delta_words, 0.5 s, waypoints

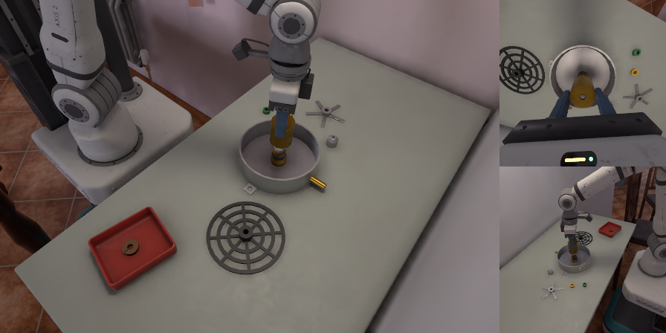R 72 474 488, 0 100 0, 22 0 98, 47. Camera 604, 1 79 62, 100 -1 0

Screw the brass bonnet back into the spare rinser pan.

R down 13 tipaway 0 close 10
